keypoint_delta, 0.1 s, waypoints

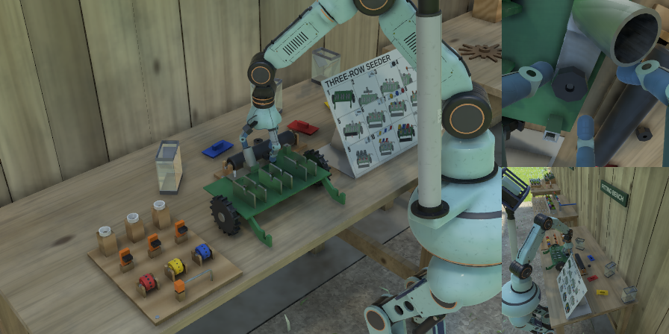R 5 956 1548, 0 100 0, -50 0 86, 64, tips 0 -40 147, 34 20 146, -34 20 147. Base. Camera 1054, -2 55 84, 100 4 0

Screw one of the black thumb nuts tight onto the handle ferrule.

R479501509497499497501500499t500500500i501500500m500500500 B500500500
